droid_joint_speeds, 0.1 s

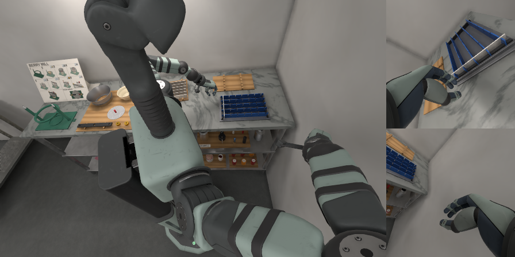R joints 152 36 28 128 18 8 -40, 482 -133 302, 15 9 -99, 85 49 17, 14, tips 13 26 105, 20 53 106, 5 52 106, -9 34 55. L joints 85 102 66 109 23 5 -97, 377 472 77, 3 0 -100, -99 12 -3, 15, tips 12 -25 104, 20 -53 105, 5 -53 105, -8 -34 55. Torso joints 829. Base. Camera 85 -301 862, 9 58 -81, 93 -34 -13

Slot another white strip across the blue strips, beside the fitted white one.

[0.00, 0.00, 0.00, 0.00, 0.00, 0.00, 0.00, 0.83, 0.000, 0.000, 0.000, 0.000, 0.000, 0.000, 0.000, 0.000, 0.000, 0.000, 0.000, 0.000, 0.01, 0.47, -0.06, -0.04, -0.04, 0.31, 0.40, 0.82, 0.000, 0.000, 0.000, 0.000, 0.000, 0.000, 0.000, 0.000, 0.000, 0.000, 0.000, 0.000, 0.000, 0.000, 0.000, 0.00]
